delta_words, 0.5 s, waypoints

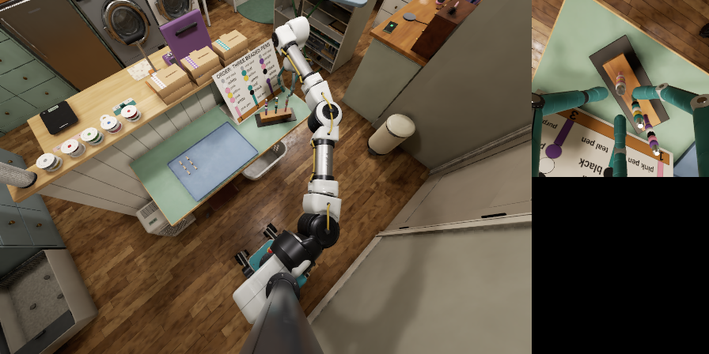R 117 753 779, -1 100 -1, -73 -1 -68, 34, tips 0 -24 199, 20 12 199, -20 11 200. Base. Camera 951, 0 93 36, 100 0 0

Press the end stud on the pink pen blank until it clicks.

R right 3 tipaway 0 open 1t500500500i500500500m500500500 B500500500
